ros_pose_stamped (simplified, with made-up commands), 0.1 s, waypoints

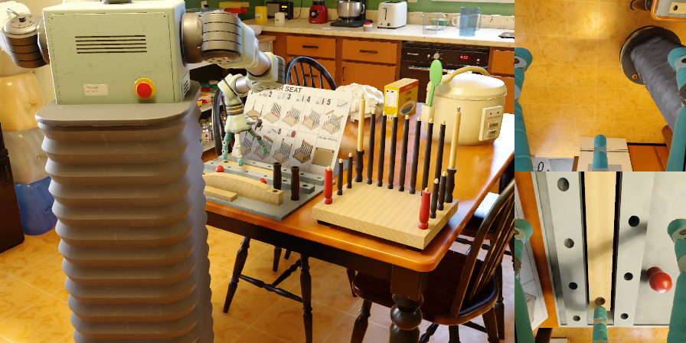R 574 -236 63, -9 -14 -99, -44 89 -9, 142, tips 0 -82 147, 71 41 147, -71 41 146. L 511 255 464, 0 0 -100, 0 -100 0, 142, tips 0 82 147, 71 -41 147, -71 -41 147. Base. Camera -1241 -329 712, 93 2 -36, 2 -100 -2
right_pose: {position: {x: 0.5742, y: -0.2358, z: 0.0626}, orientation: {x: 0.222, y: -0.971, z: 0.060, w: 0.062}}
right_gripper: {position: 0.1421}
right_thumb: {thumb_x: 0.0000, thumb_y: -0.0819, thumb_z: 0.1466}
right_index: {index_x: 0.0709, index_y: 0.0406, index_z: 0.1470}
right_middle: {middle_x: -0.0710, middle_y: 0.0408, middle_z: 0.1463}
left_pose: {position: {x: 0.5114, y: 0.2551, z: 0.4640}, orientation: {x: 1.000, y: 0.000, z: -0.001, w: 0.000}}
left_gripper: {position: 0.1421}
left_thumb: {thumb_x: 0.0000, thumb_y: 0.0820, thumb_z: 0.1466}
left_index: {index_x: 0.0711, index_y: -0.0410, index_z: 0.1465}
left_middle: {middle_x: -0.0711, middle_y: -0.0411, middle_z: 0.1465}
base: {forward: 0.0000, left: 0.0000, turn_left: 0.000}

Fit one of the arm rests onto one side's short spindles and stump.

right_pose: {position: {x: 0.5738, y: -0.2354, z: 0.0628}, orientation: {x: 0.222, y: -0.971, z: 0.060, w: 0.062}}
right_gripper: {position: 0.1412}
right_thumb: {thumb_x: 0.0000, thumb_y: -0.0823, thumb_z: 0.1470}
right_index: {index_x: 0.0709, index_y: 0.0405, index_z: 0.1471}
right_middle: {middle_x: -0.0699, middle_y: 0.0405, middle_z: 0.1470}
left_pose: {position: {x: 0.5115, y: 0.2542, z: 0.4642}, orientation: {x: 1.000, y: 0.000, z: -0.001, w: 0.000}}
base: {forward: -0.0001, left: 0.0001, turn_left: 0.001}
